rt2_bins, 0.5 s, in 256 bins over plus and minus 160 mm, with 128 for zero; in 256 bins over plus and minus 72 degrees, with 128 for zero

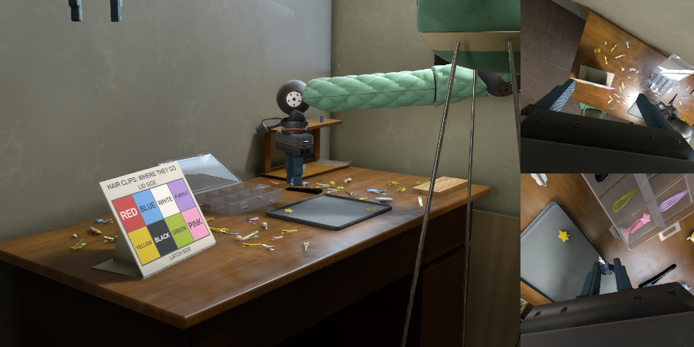R 618 -457 65, -1 0 -100, 82 -58 -1, 23. L 851 -6 469, 0 0 -100, 0 -100 0, 110. Base. Camera -112 1153 450, 45 -87 -20, -89 -46 0

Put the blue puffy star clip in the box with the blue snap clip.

0 214 167 131 128 127 143 204 127 128 129 128 128 128 0 128 128 128
